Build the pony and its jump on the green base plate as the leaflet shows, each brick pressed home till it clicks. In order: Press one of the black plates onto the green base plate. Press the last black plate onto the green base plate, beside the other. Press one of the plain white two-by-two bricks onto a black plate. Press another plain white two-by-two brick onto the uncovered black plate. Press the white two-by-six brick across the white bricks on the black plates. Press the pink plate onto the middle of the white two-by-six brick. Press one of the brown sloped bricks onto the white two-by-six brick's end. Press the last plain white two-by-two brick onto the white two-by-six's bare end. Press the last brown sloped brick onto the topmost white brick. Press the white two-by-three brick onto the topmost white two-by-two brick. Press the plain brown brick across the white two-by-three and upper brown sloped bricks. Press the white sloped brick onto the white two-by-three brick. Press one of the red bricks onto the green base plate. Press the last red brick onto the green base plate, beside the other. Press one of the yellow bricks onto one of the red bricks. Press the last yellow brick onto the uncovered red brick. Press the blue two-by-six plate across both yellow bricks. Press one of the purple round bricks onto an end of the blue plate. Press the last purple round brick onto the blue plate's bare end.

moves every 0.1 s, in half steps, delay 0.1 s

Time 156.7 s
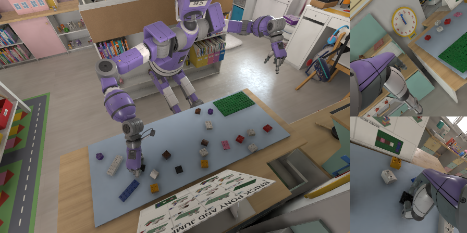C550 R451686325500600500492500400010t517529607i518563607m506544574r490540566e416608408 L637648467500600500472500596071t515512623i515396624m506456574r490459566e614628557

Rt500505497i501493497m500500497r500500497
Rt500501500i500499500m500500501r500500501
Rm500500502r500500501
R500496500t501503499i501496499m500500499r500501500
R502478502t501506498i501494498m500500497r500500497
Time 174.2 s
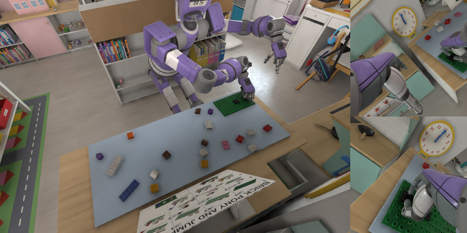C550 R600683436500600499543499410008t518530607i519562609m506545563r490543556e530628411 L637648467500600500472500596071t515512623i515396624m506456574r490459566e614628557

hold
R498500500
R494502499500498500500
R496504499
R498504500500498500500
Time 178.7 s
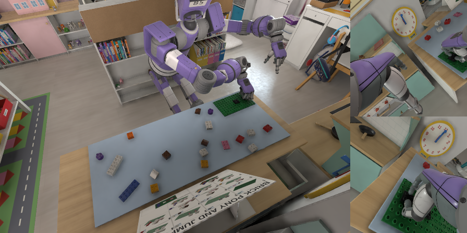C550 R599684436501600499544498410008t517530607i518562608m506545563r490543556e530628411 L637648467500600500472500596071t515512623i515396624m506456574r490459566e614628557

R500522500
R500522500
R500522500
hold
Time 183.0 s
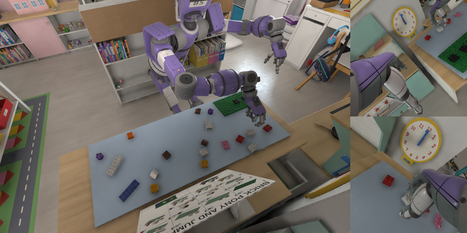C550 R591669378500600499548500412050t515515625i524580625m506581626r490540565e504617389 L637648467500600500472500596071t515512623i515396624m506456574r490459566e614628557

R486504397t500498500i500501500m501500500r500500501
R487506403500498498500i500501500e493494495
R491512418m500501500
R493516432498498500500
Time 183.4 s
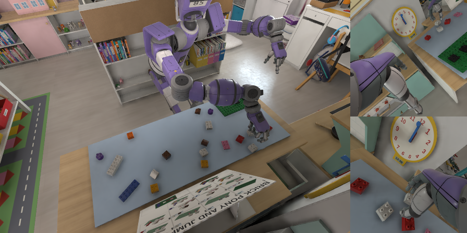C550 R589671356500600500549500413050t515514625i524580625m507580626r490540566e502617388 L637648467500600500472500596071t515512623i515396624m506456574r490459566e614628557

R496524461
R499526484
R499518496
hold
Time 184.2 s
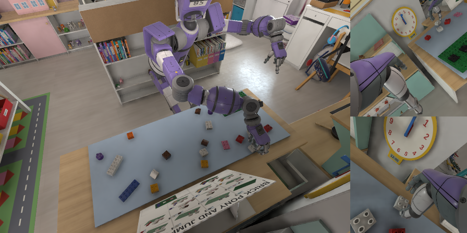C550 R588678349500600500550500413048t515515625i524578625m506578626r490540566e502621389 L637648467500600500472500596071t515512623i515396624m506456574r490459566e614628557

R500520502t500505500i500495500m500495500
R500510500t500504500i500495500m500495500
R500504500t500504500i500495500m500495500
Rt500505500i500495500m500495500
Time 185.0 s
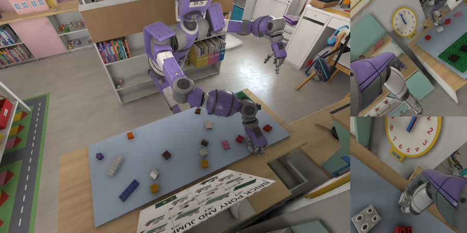C550 R588682349501600500549500413029t515524625i524567626m506567626r490540566e503623390 L637648467500600500472500596071t515512623i515396624m506456574r490459566e614628557

Rt502525492i498489497m500489495r500500497
Rt503532489i498485496m500485494r500500497
Rt503530489r500500497
R500496500i498484495m499485494r500500497
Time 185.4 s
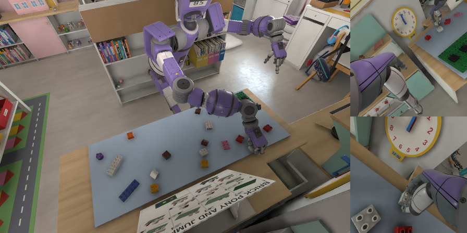C550 R588682349501600500549500413026t515526624i524567625m507567625r490540563e503623390 L637648467500600500472500596071t515512623i515396624m506456574r490459566e614628557

R501478504r500500497
R502460512r500500497
R506458541
R511464573500502500500r500501497e497480495
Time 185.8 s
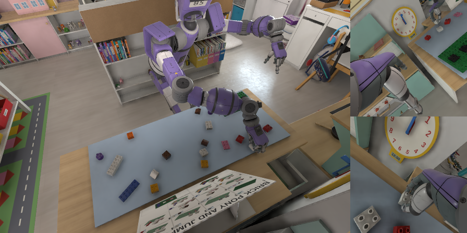C550 R588676351501600500549500413026t515526624i523567625m506567625r490540559e501620389 L637648467500600500472500596071t515512623i515396624m506456574r490459566e614628557

R515478596e506484499
R516488604500502502500
R515496610500502502500r500501499
R515496608502504502500
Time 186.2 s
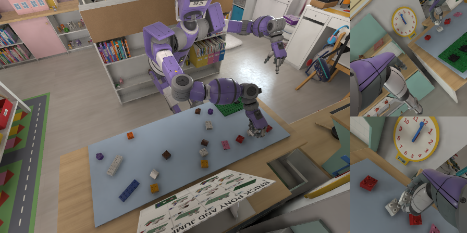C550 R591672372501600500548499412026t515526624i523567625m506567625r490541557e503618389 L637649467500600500472500596071t515512623i515396624m506456574r490459566e614628557

R517496610
R517496610500502500500e541500521
R517496612500502500500e547500526
R515496610500504502500e552502531
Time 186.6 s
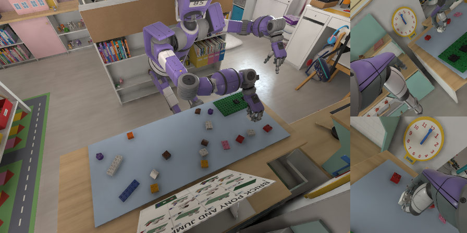C550 R594671396501600500546499411026t515526624i523567625m506567625r490542556e512619394 L637648467500600500472500596071t515512623i515396624m506456574r490459566e614628557

R515496608e555506537
R517496608502502500500r500501499e556506541
R517496608502502500500
R515500600
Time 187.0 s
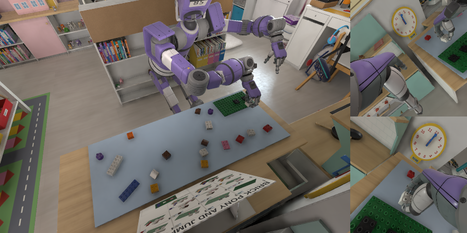C550 R598670420500600500544500410026t515526624i523567625m506567625r490543556e524621403 L637649467500600500472500596071t515512623i515396624m506456574r490459566e614628557

R511512581500502500500
R508526564
R505530535
R502530512
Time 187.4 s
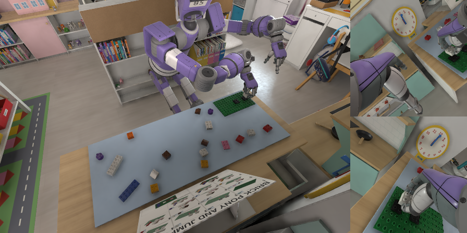C550 R600674437500600500543500410026t515526624i523567625m506567625r490543555e531625411 L637648467500600500472500596071t515512623i515396624m506456574r490459566e614628557

R500520500
hold
hold
hold
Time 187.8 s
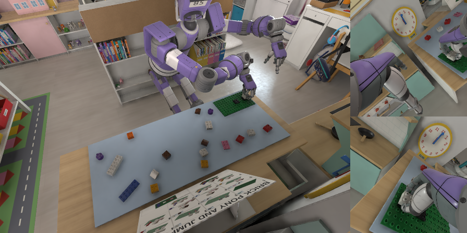C550 R600677437500600500543500410026t515526624i523567625m506567625r490543555e531626411 L637648467500600500472500596071t515512623i515396624m506456574r490459566e614628557

R498502502
R496504501e498496498
R496504499500502498500
R498504500
R496504499500500500500
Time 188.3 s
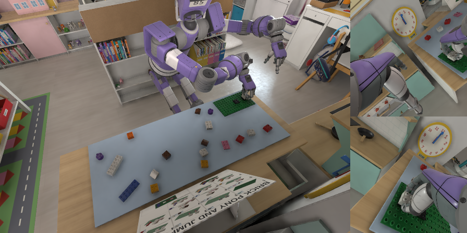C550 R599678437501600500542500409026t515526624i523567625m506567625r490543555e531626411 L637648467500600500472500596071t515512623i515396624m506456574r490459566e614628557

R496502497
R501502496
R504502499
R506500503
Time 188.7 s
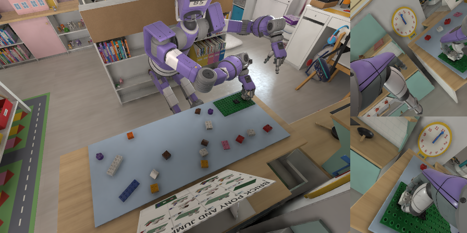C550 R599678437501600500542500409026t515526624i523567625m506567625r490543555e531626411 L637648467500600500472500596071t515512623i515396624m506456574r490459566e614628557

R503502505
R499500506
R495500503
R496502499
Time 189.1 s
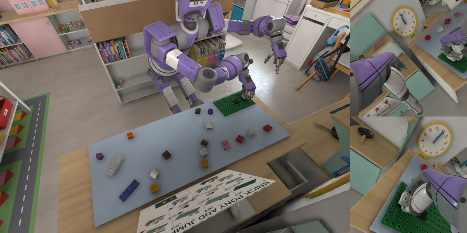C550 R599678438501600500542500409026t515526624i523567625m506567625r490543555e531626411 L637648467500600500472500596071t515512623i515396624m506456574r490459566e614628557

R499504496
R501512496
R500520498
R500522498
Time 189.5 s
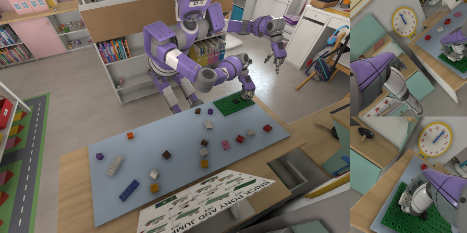C550 R599679437501600500543500410026t515526624i523566625m506566625r490543555e531627411 L637648467500600500472500596071t515512623i515396624m506456574r490459566e614628557

R500520498
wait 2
R500512500500500502500t501516496i499493498m500493498
R500504500t501500500i500500501m500499500
R500502500t500499500i500501500m500501500
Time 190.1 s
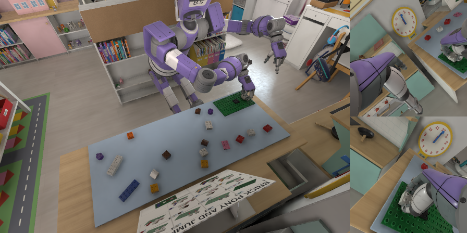C550 R600679437501600500542499409026t515525624i523566625m506566625r490543555e531627411 L637648467500600500472500596071t515512623i515396624m506456574r490459566e614628557

R500498500t500499500i500501500m500501500
R500484500t500499500i500502500m500502500
R499470494t500498500i500502500m500502500e501478492
R496464473500504500500t500492500i500508500m500509500r500498504
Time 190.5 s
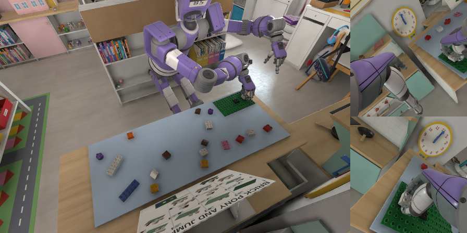C550 R599677437501600500542500409031t515522624i523569625m506569625r490543555e531625411 L637648467500600500472500596071t515512623i515396624m506456574r490459566e614628557

R494466448500508500500t500491500i500510500m500510500r500499505
R492474424500510500500m500508500r500499505
R489482405500512500500t500497500i500504500r500499506
R488490399500514500500r500499505
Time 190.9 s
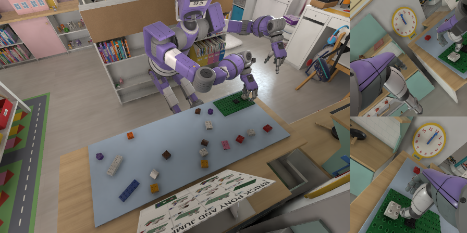C550 R598671424501600500537499407050t515514624i523578625m507579625r490541561e525622404 L637648467500600500472500596071t515512623i515396624m506456574r490459566e614628557

R488492397500516500500i500501500r500499504e463484466
R488492399500516500500e466482470
R487490401500514502500e468484475
R488490399500514500500
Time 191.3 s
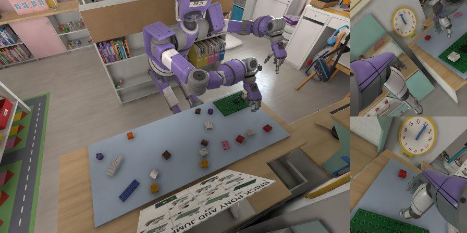C550 R595669402500600500526500403051t515513624i523579625m507579625r490540565e518619397 L637648467500600500472500596071t515512623i515396624m506456574r490459566e614628557

R488492397500514500500m500501500
R487498401500514500500
R488504409498512500500
R491520432498510500500
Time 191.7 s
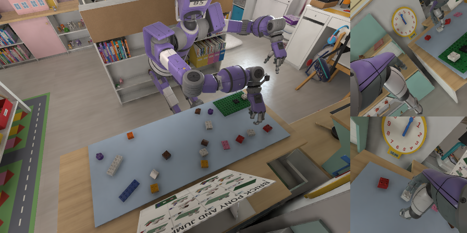C550 R592668380500600501516501401051t515513624i523579625m507580625r490540566e513618394 L637648467500600500472500596071t515512623i515396624m506456574r490459566e614628557

R495534453500508500500
R498538477
R499532494498502500500
R500520500e500502502
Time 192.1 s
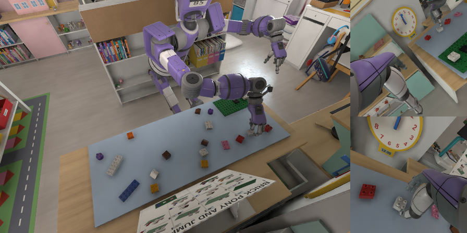C550 R591674371499600501511501401051t515513624i523579625m507580625r490540566e513621395 L637648467500600500472500596071t515512623i515396624m506456574r490459566e614628557

hold
hold
hold
R500516502t500505500i500495500m500496500
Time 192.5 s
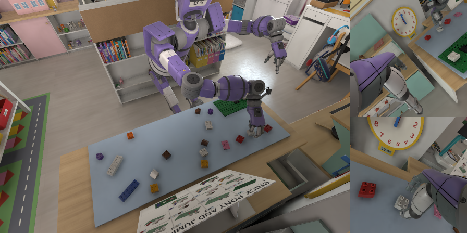C550 R591676371500600500511500401051t515513624i523579625m507580625r490540566e513621395 L637648467500600500472500596071t515512623i515396624m506456574r490459566e614628557

R500530502
R500530502500498498500t500505500i500495500m500496500
R500520500t500504500i500495500m500496500
R500512500500500500500t500504500i500495500m500496500
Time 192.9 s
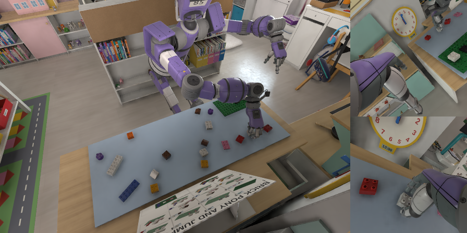C550 R592681372500600500512500401042t515518624i523574625m507576625r490540566e513624395 L637648467500600500472500596071t515512623i515396624m506456574r490459566e614628557

Ri500495500m500496500
R500500500t500504500i500495500m500496500
Rt500504500i500495500m500496500
Rt500504500i500495500m500496500
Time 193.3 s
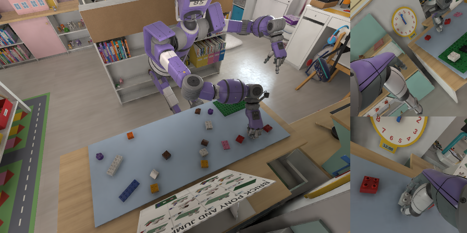C550 R591682372500600500512500401032t515522624i523568626m506570625r490540566e513624396 L637648467500600500472500596071t515512623i515396624m506456574r490459566e614628557

Rt500499500i500499500m500496501
Rm500496501
Rt500502500i500497499m499500500
Rt501515497i499492498m500496498r500500499
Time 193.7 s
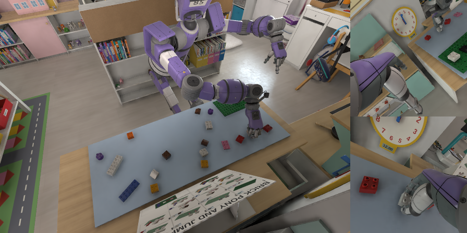C550 R591682372500600500512500401030t515522624i524566626m506567626r490540566e513624395 L637648467500600500472500596071t515512623i515396624m506456574r490459566e614628557

Rt503527492i499487496m500491495r500500497
R500498500t504533489i498483495m500487494
R500480502t504531489r500500497
R499462508500498500500i497483494m499486494r500500497
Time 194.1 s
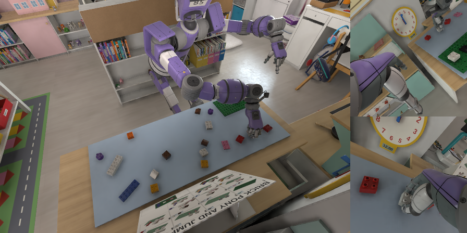C550 R591680372500600500512500401026t515525624i524565626m507566625r490540562e513623395 L637648467500600500472500596071t515512623i515396624m506456574r490459566e614628557

R497458534500494500500m499486495
R494462564500490500500r500500497
R492476586500488500500e495490495
R491488598502486500500r500501497e500494498
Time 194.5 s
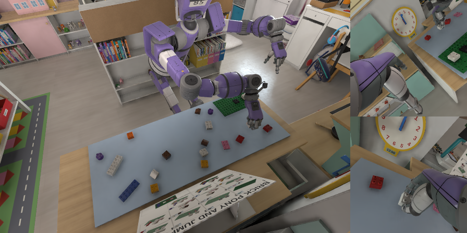C550 R590673384501600500518500402026t515525624i524565625m507566625r490540559e511621394 L637648467500600500472500596071t515512623i515396624m506456574r490459566e614627557

R490492604502486502500
R490494604502486502500
R492494604500484500500r500501499
R490494604500484500500e524504516
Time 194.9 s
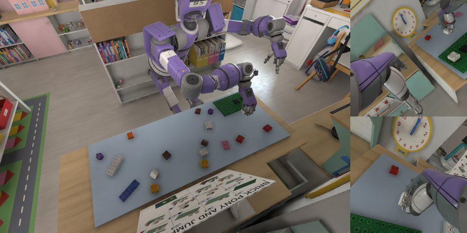C550 R588671407501600500529500404026t515525624i524565625m507566625r490541557e513622395 L637648467500600500472500596071t515512623i515396624m506456574r490459566e614628557

R491496598502486502500e529502519
R491500592502488502500r500501499e533494521
R492514574502490502500e529488519
R495524554500494500500e522498516
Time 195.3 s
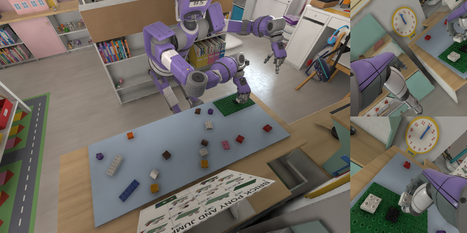C550 R586671426500600500538500407026t515525624i524565625m507566625r490543556e520621399 L637648467500600500472500596071t515512623i515396624m506456574r490459566e614627557

R497530530500496500500e512512512
R500528510
R500518502502500500500
hold
